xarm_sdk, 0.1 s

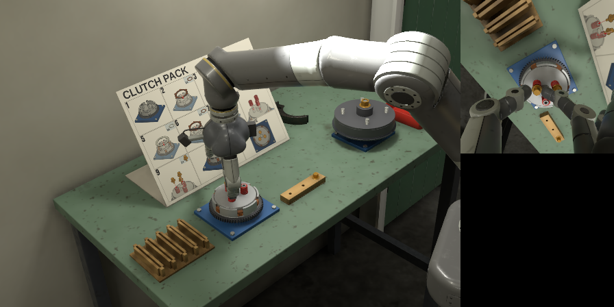R 611 117 100, 0 0 -100, 60 -80 0, 16, tips 0 -22 176, 30 124 157, 0 17 177, -30 122 160. Base. Camera 56 1055 897, 42 -72 -55, -88 -46 -7
arm.set_servo_cartesian([611.1, 117.4, 99.9, 180.0, 0.1, 36.8])
arm.set_gripper_position(89)
arm.move_thumb(0.0, -22.0, 175.6)
arm.move_index(30.3, 124.3, 157.3)
arm.move_middle(0.0, 17.2, 177.0)
arm.move_ring(-30.3, 121.9, 159.5)
base.move(0.0, 0.0, 0.0)

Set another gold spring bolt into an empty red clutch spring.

arm.set_servo_cartesian([611.9, 117.0, 98.9, 180.0, 0.2, 65.1])
arm.set_gripper_position(104)
arm.move_thumb(0.0, -22.1, 175.5)
arm.move_index(30.3, 123.6, 158.0)
arm.move_middle(0.0, 19.8, 177.9)
arm.move_ring(-30.3, 125.2, 156.3)
